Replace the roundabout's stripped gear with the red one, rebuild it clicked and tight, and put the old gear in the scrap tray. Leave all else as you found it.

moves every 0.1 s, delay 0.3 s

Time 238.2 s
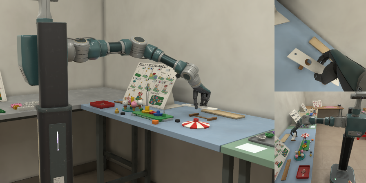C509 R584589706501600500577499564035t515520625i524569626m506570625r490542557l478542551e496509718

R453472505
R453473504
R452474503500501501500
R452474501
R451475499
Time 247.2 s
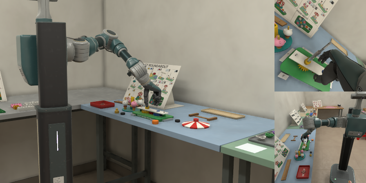C509 R521591706500600501578500563048t515516624i523578626m506578625r490540565l478539559e460503743

R448513508500452500500
R453514523500452501500e484507507
R460514536500459501500e471496510
R468512543500470501500
R479509540501483500500
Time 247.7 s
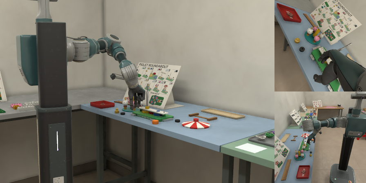C509 R495595703501600500521500598048t515516624i523578626m506578625r490540566l478539559e461511743

R488506531
R494502517
R498500505
hold
hold
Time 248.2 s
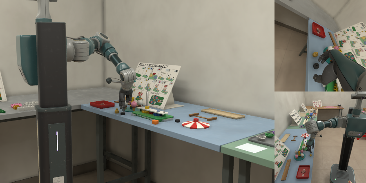C509 R483600722500600500484500599048t515516624i523578626m506578625r490540566l478539559e446506747

hold
R500499499e511486496
Re520474492
Re525470488
Re525471486
